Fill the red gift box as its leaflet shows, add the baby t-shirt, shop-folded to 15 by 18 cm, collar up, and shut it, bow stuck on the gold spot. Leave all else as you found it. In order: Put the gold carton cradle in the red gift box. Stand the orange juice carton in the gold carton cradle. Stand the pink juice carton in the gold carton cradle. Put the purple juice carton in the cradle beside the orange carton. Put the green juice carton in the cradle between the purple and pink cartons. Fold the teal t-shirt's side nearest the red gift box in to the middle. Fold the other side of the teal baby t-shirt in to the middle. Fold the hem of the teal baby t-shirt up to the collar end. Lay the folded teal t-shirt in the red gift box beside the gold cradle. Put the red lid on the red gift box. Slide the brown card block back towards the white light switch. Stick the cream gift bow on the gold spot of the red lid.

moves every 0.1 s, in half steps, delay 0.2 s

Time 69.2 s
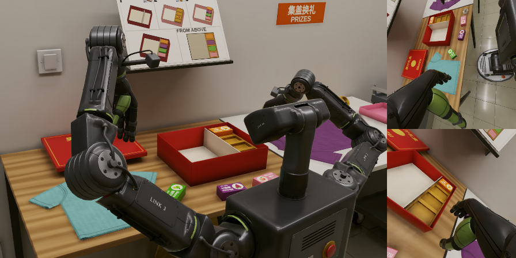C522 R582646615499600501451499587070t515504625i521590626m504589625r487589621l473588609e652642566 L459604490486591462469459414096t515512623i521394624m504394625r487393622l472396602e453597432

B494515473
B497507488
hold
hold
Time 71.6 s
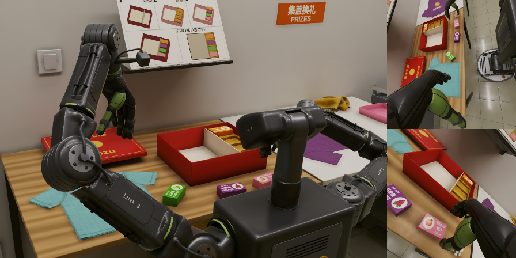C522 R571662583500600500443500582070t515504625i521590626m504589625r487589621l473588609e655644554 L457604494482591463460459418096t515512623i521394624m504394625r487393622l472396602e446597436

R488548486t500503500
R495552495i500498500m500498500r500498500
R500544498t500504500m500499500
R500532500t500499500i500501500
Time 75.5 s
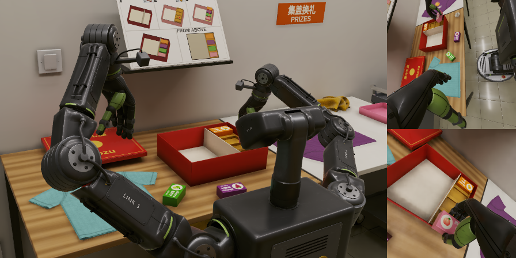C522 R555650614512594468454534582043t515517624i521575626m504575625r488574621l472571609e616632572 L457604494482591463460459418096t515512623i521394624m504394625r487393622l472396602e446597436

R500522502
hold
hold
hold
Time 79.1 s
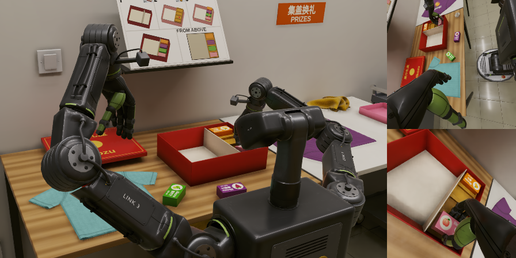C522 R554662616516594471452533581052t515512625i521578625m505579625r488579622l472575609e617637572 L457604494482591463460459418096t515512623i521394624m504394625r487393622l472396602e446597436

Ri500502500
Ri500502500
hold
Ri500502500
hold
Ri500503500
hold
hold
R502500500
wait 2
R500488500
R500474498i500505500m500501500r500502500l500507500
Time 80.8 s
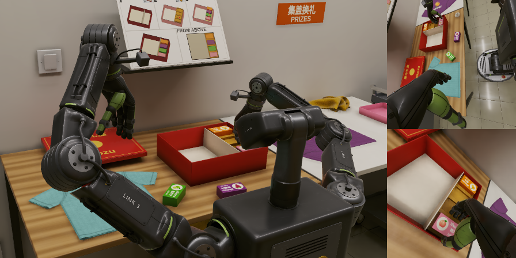C522 R554655614515595474453530583058t515510625i521584625m505582625r488582621l473583609e617634572 L457604494482591463460459418096t515512623i521394624m504394625r487393622l472396602e446597436

R486480445511504507500l500503500
R484496442509504505500t500499500i500501500m500502500r500502500
R482506440507504505500l500502500
R482508440507506505500t500498500i500502500r500502500l500502500e514498496
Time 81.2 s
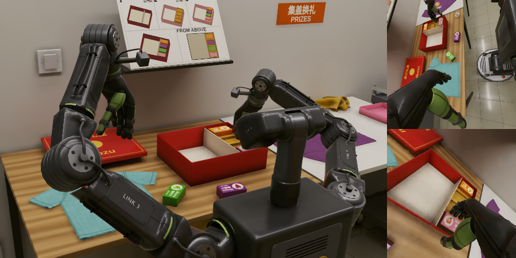C522 R551651604510598481454521586061t515509625i521585625m504585625r488585621l473588609e621634571 L457604494482591463460459418096t515512623i521394624m504394625r487393622l472396602e446597436

R482510440508506503500
R481508438508506503500t500498500i500502500m500501500r500502500l500501500
R481508438506504503500
R482508440507504505500t500498500i500501500m500502500l500502499
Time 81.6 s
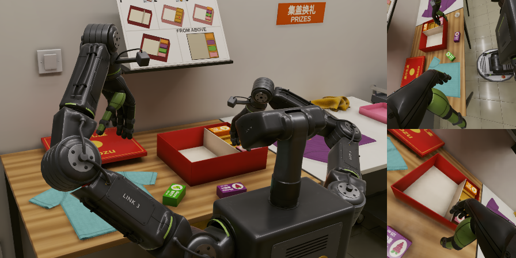C522 R547653593507599487457515589064t515507625i521587625m504586625r488587621l473589609e623633570 L457604494482591463460459418096t515512623i521394624m504394625r487393622l472396602e446597436

R482510440507506505500i500501500r500501500
R482510440506506503500t500498500i500502500m500502500r500502500l500502499
R482508440506504503500l500501500e482482501
R482510442508504503500i500501500r500501500l500499501e485470496
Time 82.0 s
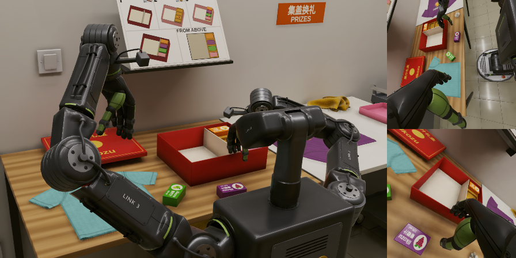C522 R542655580504600492460509591067t515506625i521588625m504588625r488588622l473590609e622633570 L457604494482591463460459418096t515512623i521394624m504394625r487393622l472396602e446597436

R485522448506504503500l500499500e486478498
R488534455505504503500l500501500
R491544461505502503500l500502500
R494550469504502501500t500499500r500498500l500499500
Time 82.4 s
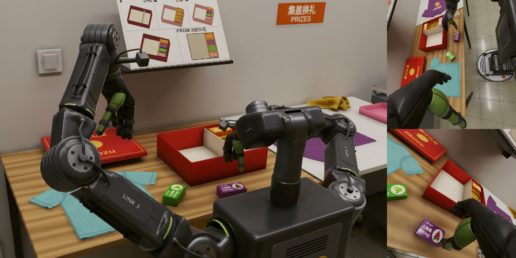C522 R538659568501600497463503593069t515505625i521589625m504589625r488590622l473590609e618629570 L457604494482591463460459418096t515512623i521394624m504394625r487393622l472396602e446597436

R497554478t500503500i500497500m500499500l500498501
R498554486m500497500r500497500l500498500
R499548494i500498500m500499500
R502534498i500499500m500498500r500499500
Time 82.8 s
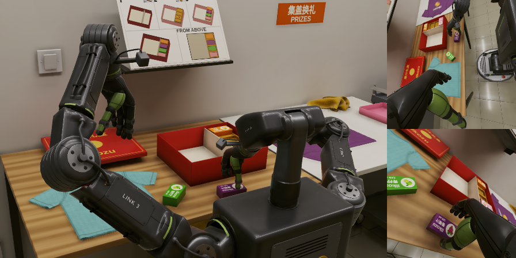C522 R537670562500600500464501593068t515505625i521588625m504589625r488588622l473588610e615632572 L457604494482591463460459418096t515512623i521394624m504394625r487393622l472396602e446597436

R502518500t500503500i500497500
Rt500499500i500499500m499500500
Rt500499500m499500500
Rt500499500i500501500
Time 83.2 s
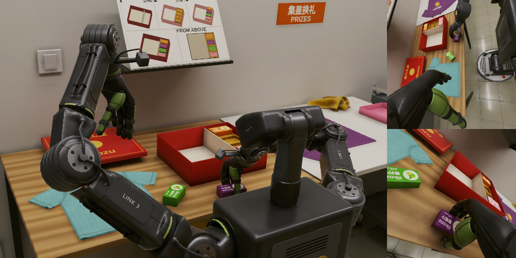C522 R537677562500600499464501593063t515508625i521585625m504586625r488587622l473585610e614636573 L457604494482591463460459418096t515512623i521394624m504394625r487393622l472396602e446597436

Ri500501500
hold
hold
hold
R502496500
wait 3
Rt500510500i500488500m500488500r500488500l499494499
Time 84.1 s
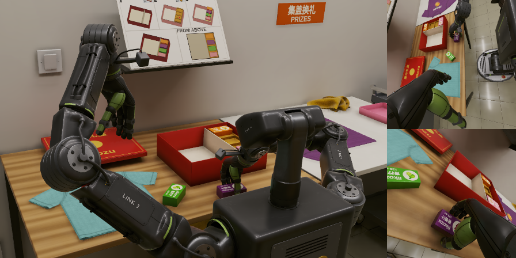C522 R537677562500600499464501593064t515507625i521586625m504587625r488587622l473585610e614636573 L457604494482591463460459418096t515512623i521394624m504394625r487393622l472396602e446597436

Rt500511500
Rt500510500i500488500m500488500r500488500
Rt500510500i500501500r500495500l500493499
Rt500500499i500499500m501500500r500495500
Rt500505499i500497500m501500500r500499500
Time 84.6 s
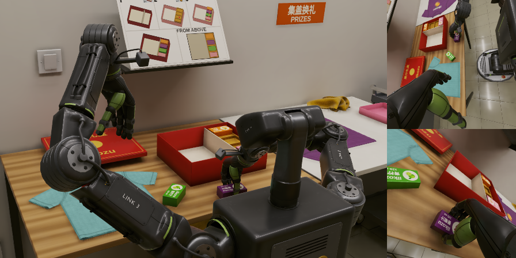C522 R537677562500600499464501593045t515516625i521575626m504576625r488576622l473579610e614636573 L457604494482591463460459418096t515512623i521394624m504394625r487393622l472396602e446597436

Rt500507498i500494499m501498499l500498500
Rm500498499r500499500
Rt500510499i500494499m500496499l500497500
hold
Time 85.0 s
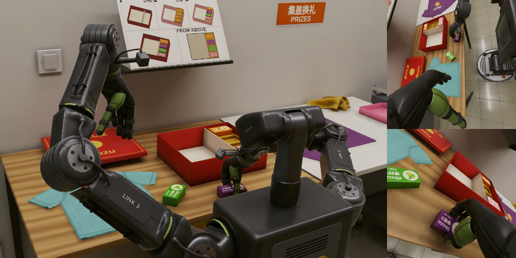C522 R537677562500600499464501593044t515516624i521575626m504575625r487574622l473573609e614636573 L457604494482591463460459418096t515512623i521394624m504394625r487393622l472396602e446597436

Rm500497500
Rr500498499
hold
R500492502
R501478504502498502500
R501456508e507474493
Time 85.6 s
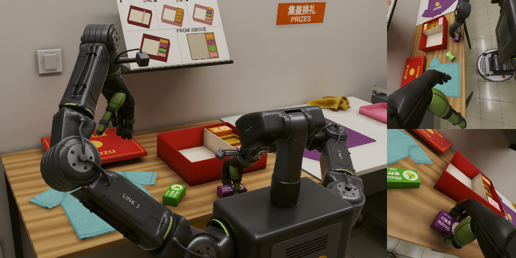C522 R537676562500600499464501593043t516517624i521574625m504574625r487573621l473570609e614636573 L457604494482591463460459418096t515512623i521394624m504394625r487393622l472396602e446597436

R501438510
R502432516502498500500
R501434524504498501500
R503438536504498501500t499509498r500499500
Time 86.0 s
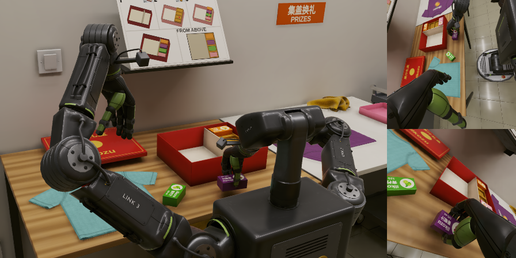C522 R537665565500600501463499593043t516517624i521574625m504574625r487573621l473570609e616630571 L457604494482591463460459418096t515512623i521394624m504394625r487393622l472396602e446597436

R504442544504496501500
R505452550504496501500
R504460554505496503500
R504472560503496504500
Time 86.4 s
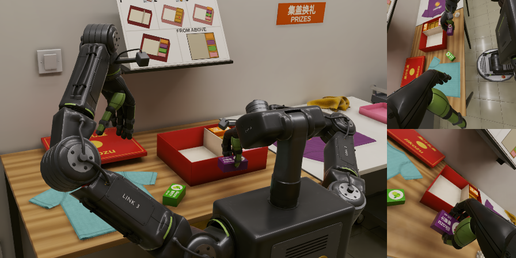C522 R537654572499600503461496592043t515516624i521574625m504574626r487574622l473570609e618628570 L457604494482591463460459418096t515512623i521394624m504394625r487393622l472396602e446597436

R505488566503496504500
R506498570505498503500
R506498570505498503500e516510498
R506498570503496504500
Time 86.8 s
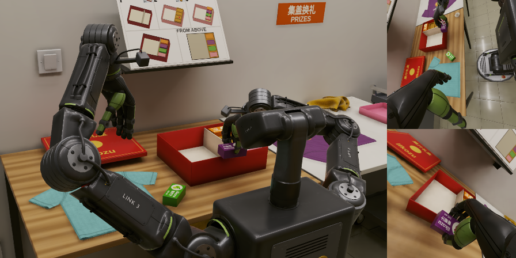C522 R538650588496600506459493591043t515516624i521574625m504574626r487574622l473570609e622630570 L457604494482591463460459418096t515512623i521394624m504394625r487393622l472396602e446597436

R506498570503496504500
R506498570505498503500
R505496568505498505500
R505498568505498505500
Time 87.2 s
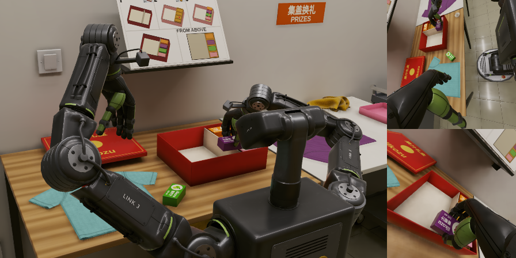C522 R538650602494600507457491590043t515516624i521574625m504574626r487574622l473570609e623632570 L457604494482591463460459418096t515512623i521394624m504394625r487393622l472396602e446597436

R506498570505498503500
R503496568503496504500
R503496568503496504500e490502503
R505496568505496505500e488500504
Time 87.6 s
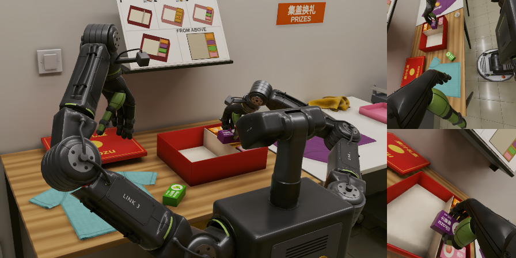C522 R539650617491599510455488589043t515516624i521574625m504574626r487574622l473570609e623635570 L457604494482591463460459418096t515512623i521394624m504394625r487393622l472396602e446597436

R505496568
R505502568505498503500
R505506562505498503500
R505514548503498504500
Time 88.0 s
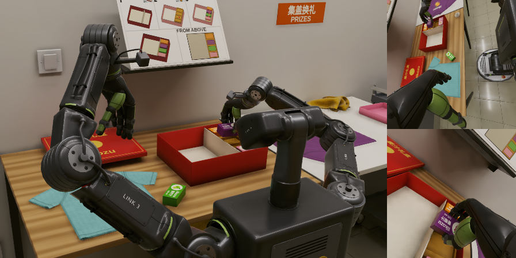C522 R540650633488599511454485587043t515516624i521574625m504574626r487574622l473570609e620635571 L457604494482591463460459418096t515512623i521394624m504394625r487393622l472396602e446597436

R502520528
R501518510
R500508502
hold
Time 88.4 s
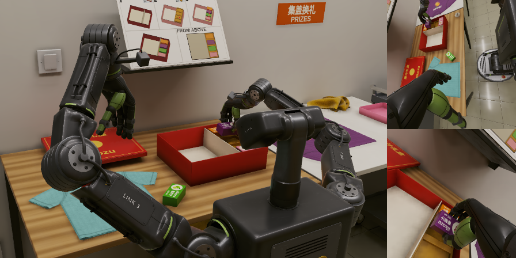C522 R540655642486598512453483586043t515516624i521574625m504574626r487574622l473570609e616638573 L457604494482591463460459418096t515512623i521394624m504394625r487393622l472396602e446597436

hold
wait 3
R501496496
hold
hold
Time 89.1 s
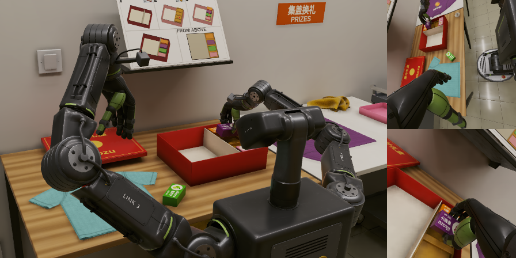C522 R540655642486598512453483586043t515516624i521574625m504574626r487574622l473570609e616639573 L457604494482591463460459418096t515512623i521394624m504394625r487393622l472396602e446597436

hold
R504502497502500500500
R506508497504498501500
R506510499505498503500
R506508499505498503500
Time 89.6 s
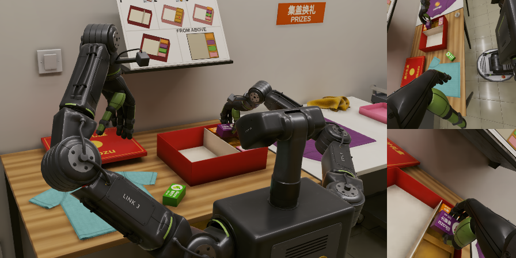C522 R541655642486598513453482586043t515516624i521574625m504574626r487574622l473570609e617639573 L457604494482591463460459418096t515512623i521394624m504394625r487393622l472396602e446597436

R506508497504498501500
R504510497
R504510497
R504510497
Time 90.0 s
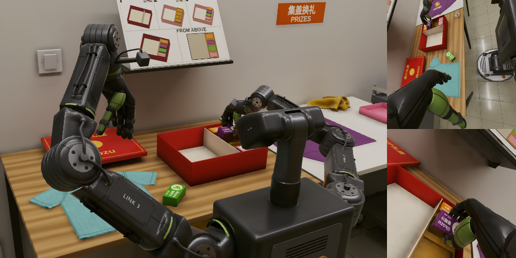C522 R542658642484597516452478585043t515516624i521574625m504574626r487574622l473570609e620641572 L457604494482591463460459418096t515512623i521394624m504394625r487393622l472396602e446597436

R502508500500500498500
R502508500499500496500
R500506498499502494500
R498504498501502492500
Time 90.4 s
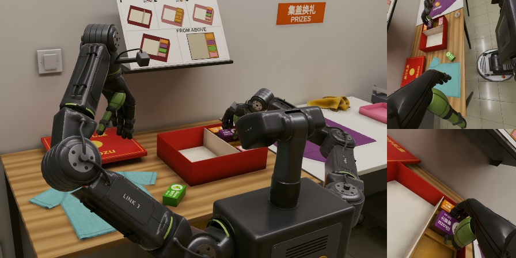C522 R542661642486598516451479585043t515516624i521574625m504574626r487574622l473570609e621642572 L457604494482591463460459418096t515512623i521394624m504394625r487393622l472396602e446597436

R498502498503502492500
R497500496503502492500
R497500496
R500498498
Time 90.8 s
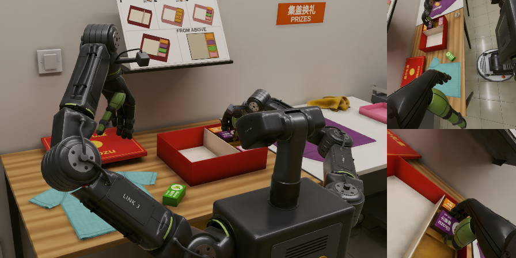C522 R542662642491598517452481585043t515516624i521574625m504574626r487574622l473570609e619642573 L457604494482591463460459418096t515512623i521394624m504394625r487393622l472396602e446597436

hold
hold
Rt500507500i499496499r501499500
Rt500502500i500499500m500499500
Rt500499500i500501500m500501500r500501500l500501500
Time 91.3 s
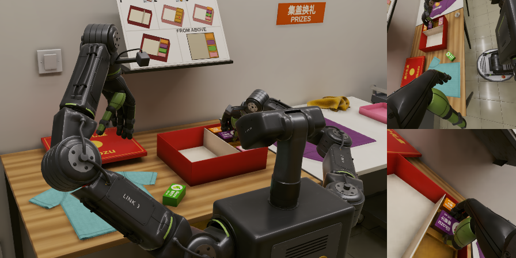C522 R542663642493598517452482586043t515516624i521574625m504574626r487574622l473570609e618642573 L457604494482591463460459418096t515512623i521394624m504394625r487393622l472396602e446597436

Rt500497500i500504500m500504500r499504500l500504500
Rt500496500i500505500m500505500r499505500l500505500
hold
Rt500499500i500503500m500503500r500503500l500503500
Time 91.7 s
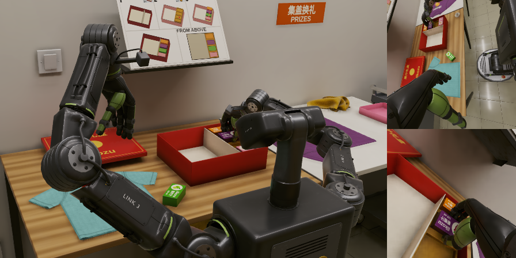C522 R542663642493598517452481586049t515513624i521578625m504578626r487577622l473573609e618642573 L457604494482591463460459418096t515512623i521394624m504394625r487393622l472396602e446597436

Rt500501500r500503500l500507500
Ri500501500l500507500
Rl500506500
hold
hold
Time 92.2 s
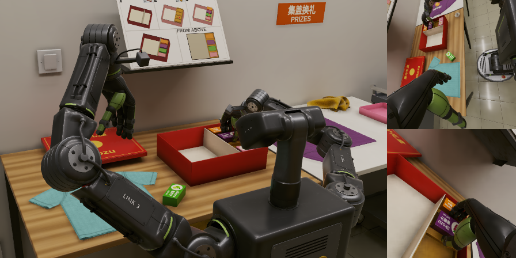C522 R542663642493598517452481586053t515513624i521580625m504581626r487581622l473581609e618642573 L457604494482591463460459418096t515512623i521394624m504394625r487393622l472396602e446597436

R500484498
R499466494500498500500t500498500i500502500m500502500r501502500l500502500e496480499
R491452481496496499500e490468497
R485450468492496497500t500496500i500504500m500504500r500504500l500503500e484470498
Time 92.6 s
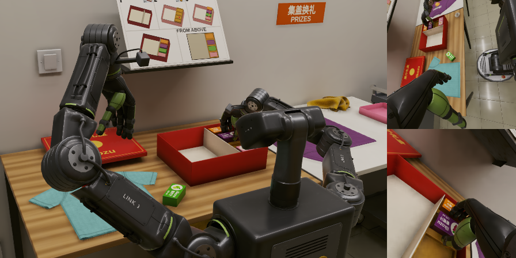C522 R541660642493598517451482585053t515513624i521581625m504581626r487581622l472583609e618640573 L457604494482591463460459418096t515512623i521394624m504394625r487393622l472396602e446597436

R475460453489492495500l500503500
R470470446489490495500
R467484440492488497500i500501500r500501500
R465496436496486499500t500499500i500501500m500501500r500501500l500501500
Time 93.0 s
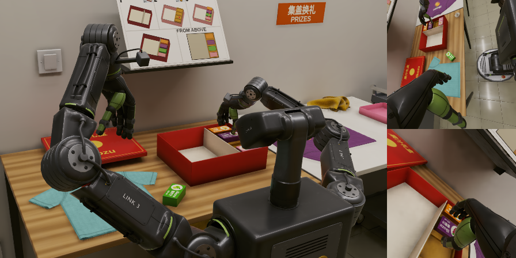C522 R537652634494599511447488584060t515509624i521584625m504584626r487585622l472587609e615635572 L457604494482591463460459418096t515512623i521394624m504394625r487393622l472396602e446597436

R467502434498486498500
R467502434498486498500t500499500i500501500m500501500r500501500
R465500434498484498500i500501500
R465500434498484498500t500499500i500501500m500501500r500501500l500501500e492490499
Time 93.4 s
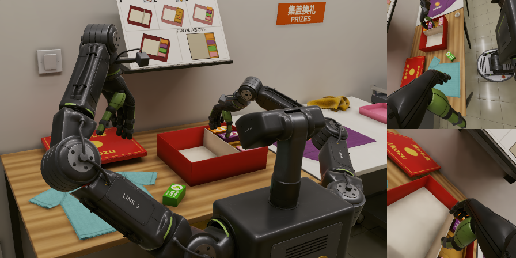C522 R530651621495600507439491579062t515508624i521585625m504585626r487586622l472588609e613634573 L457604494482591463460459418096t515512623i521394624m504394625r487393622l472396602e446597436

R467502434498486498500i500501500e490490499
R467500434498486498500t500498500i500501500m500502500r500501500
R465500434498484498500i500501500r500501500
R465500434498484498500i500502500r500502500l501501500
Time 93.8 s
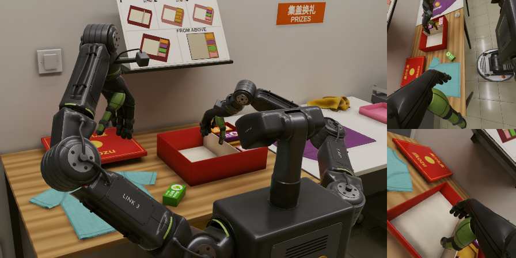C522 R521652605496600505429493570064t515507624i521586626m504586626r487587622l472589609e611633573 L457604494482591463460459418096t515512623i521394624m504394625r487393622l472396602e446597436

R465500434498486498500
R467500436498486498500t500499500m500501500
R467500436498486498500
R467502434498486498500t500498500i500501500m500501500r500501500l499502499
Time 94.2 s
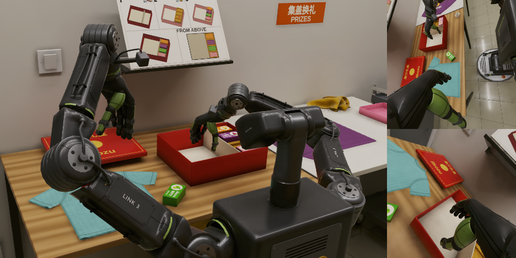C522 R514653593497600504423495563066t515506624i521588626m504588626r487588622l473589609e607633573 L456604494482591463460459418096t515512623i521394624m504394625r487393622l472396602e446597436

R467502434498484498500e471488498
R467502434498484498500i500501500m500501500r500501500l499503499
R467500436498486498500
R465500434498486498500i500501500m500501500r500501500
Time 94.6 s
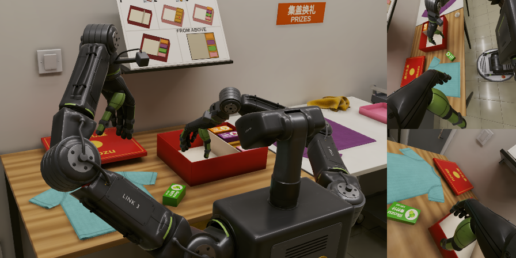C522 R507653579498600502416497554069t515505624i521589626m504588626r487589622l473588610e601631573 L456604494482591463460459418096t515512623i521394624m504394625r487393622l472396602e446597436

R465500436498486498500t500499500m500501500l500503499
R467502438498486500500i500501500m500501500r500501500l500503499
R470512442498486500500
R475524449500486500500
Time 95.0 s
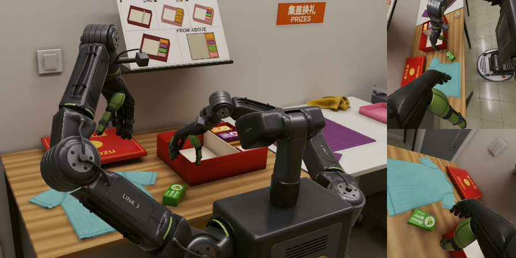C522 R499654565500600500411500545070t515504624i521590626m504589626r487590622l473591609e593630572 L456605494482591463460459418096t515512623i521394624m504394625r487393622l472396602e446597436

R480542460500486500500
R486558472498488500500t500501500r500499500l500498501
R491568481498492500500t501506500i500498500m500499500e493532505
R494566487500494500500t500503500i500497500m500497500r500497500l500497501e497528505
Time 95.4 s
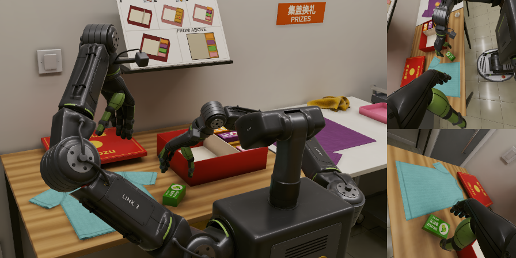C522 R493663554500600500406500535071t515504624i521590626m504590626r487590622l472592608e585634572 L456605494482591463460459418096t515512623i521394624m504394625r487393622l472396602e446597436

R499554494t500504500i500498500m500498500
R502540498t500499500i500501500m500500499
R504520499i500499500m500499500
Rm500499500
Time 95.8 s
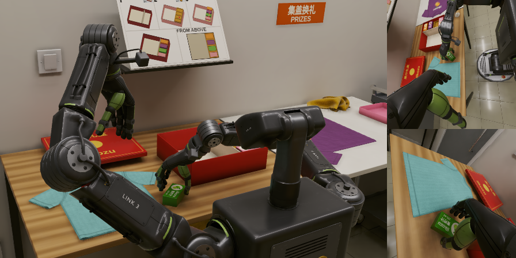C522 R491674553501600500405501532065t515508624i521588626m504588626r487588622l472589609e585639573 L456605494482591463460459418096t515512623i521394624m504394625r487393622l472396602e446597436

hold
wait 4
R504498501
hold
hold
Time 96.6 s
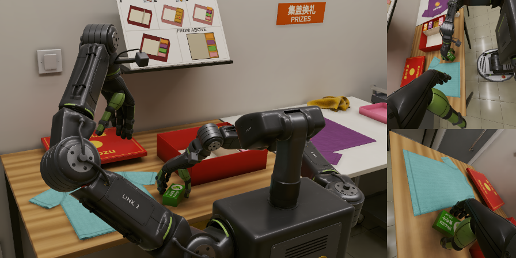C522 R492676553500600500405500532065t515507624i521587626m504587625r487588622l472589609e585640573 L456605494482591463460459418096t515512623i521394624m504394625r487393622l472396602e446597436

hold
Rt500506500i500495500m500494500r500494500l500495500
Rt500512500i500489500m500488500r500488500l500489500
Rt500512500i500489500m500488500r500488500l500489500
Rt500511500i500488500m500488500r500488500l500490500
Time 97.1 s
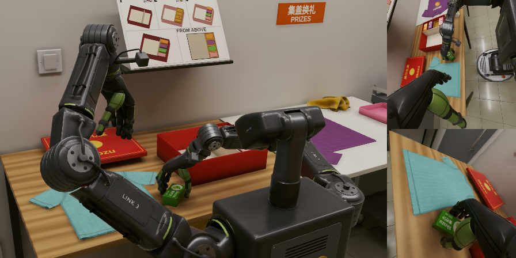C522 R492676553500600500405500532055t515512624i521582626m504582625r487582622l473583610e586640573 L456605494482591463460459418096t515512623i521394624m504394625r487393622l472396602e446597436

Rt500504500i500494500m500502500r500495500l500496500
Rt500501499i500499499m500500499r500499500l500496500
Rt500507499i500499499m500499499r501499499
Rt500509498i500498499
Rt500510499i500496500m500497500r500499500l500498500
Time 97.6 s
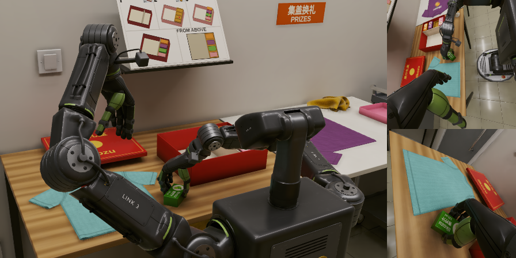C522 R492676553500600500405500532045t515516625i521575626m504577626r487574622l472574609e586640573 L456605494482591463460459418096t515512623i521394624m504394625r487393622l472396602e446597436

Ri500495500m500497500
hold
hold
Rm500497499
R502496500
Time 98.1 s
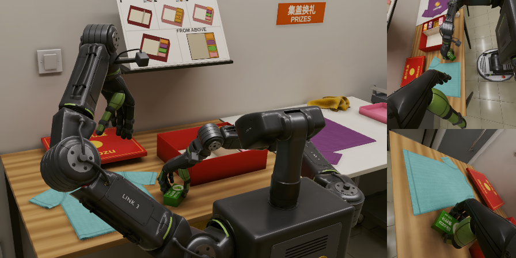C522 R492676553500600500405500532043t515517624i521575626m504575626r487575622l472571609e586640573 L456605494482591463460459418096t515512623i521394624m504394625r487393622l472396602e446597436

R502482500500502500500
R504464499500504500500
R506440501500506502500
R506426503500508502500
R514424514500512500500
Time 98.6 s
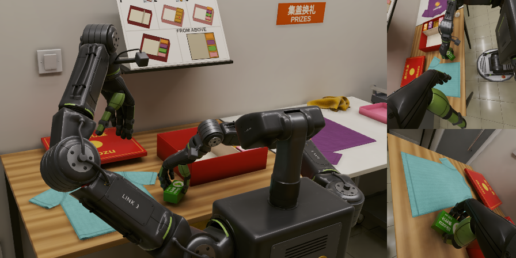C522 R492671553500600500406501534043t515517624i521575626m504575625r487575622l472571609e585639573 L456605494482591463460459418096t515512623i521394624m504394625r487393622l472396602e446597436

R524430525500516500500
R531436532502516502500e528464496
R534442538503516504500
R539458545500516502500
